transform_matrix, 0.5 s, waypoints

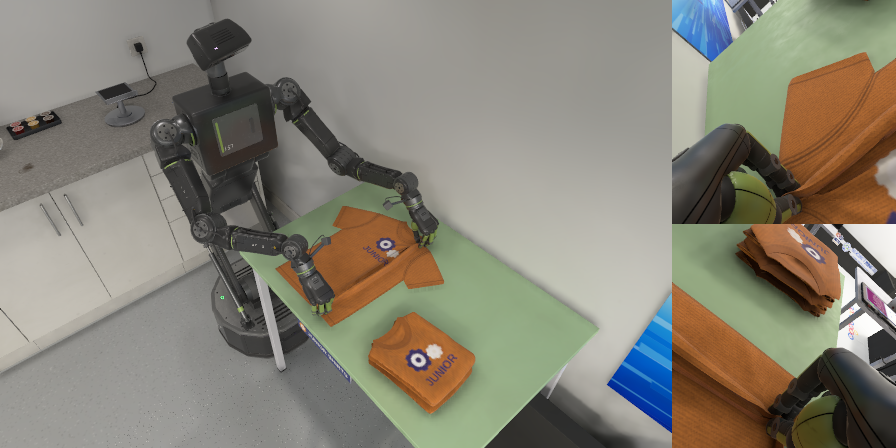R 640 -59 816, 0 1 -100, 100 4 0, 0, tips 16 37 125, 21 51 126, 5 50 126, -12 47 122, -28 49 110. L 625 362 816, 0 -1 -100, -100 -4 0, 0, tips 15 -36 125, 21 -51 126, 7 -51 125, -12 -47 122, -27 -49 110. Base. Camera 1399 -516 1986, -61 41 -68, 60 80 -4
right matrix: -0.037 0.999 0.001 0.640 0.999 0.037 0.006 -0.059 0.006 0.001 -1.000 0.816; gripper: 0.000; thumb: 0.016 0.037 0.125; index: 0.021 0.051 0.126; middle: 0.005 0.050 0.126; ring: -0.012 0.047 0.122; little: -0.028 0.049 0.110
left matrix: 0.038 -0.999 -0.001 0.625 -0.999 -0.038 -0.006 0.362 0.006 0.002 -1.000 0.816; gripper: 0.000; thumb: 0.015 -0.036 0.125; index: 0.021 -0.051 0.126; middle: 0.007 -0.051 0.125; ring: -0.012 -0.047 0.122; little: -0.027 -0.049 0.110
base: 0.000 0.000 0.000

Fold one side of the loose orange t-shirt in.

right matrix: -0.037 0.999 0.008 0.640 0.999 0.037 0.000 -0.061 0.000 0.008 -1.000 0.836; thumb: 0.021 0.079 0.101; index: 0.018 0.025 0.113; middle: 0.005 0.037 0.118; ring: -0.012 0.048 0.122
left matrix: 0.046 -0.999 0.008 0.626 -0.999 -0.046 0.000 0.361 0.001 -0.008 -1.000 0.833; thumb: 0.022 -0.081 0.099; index: 0.018 -0.024 0.112; middle: 0.005 -0.039 0.119
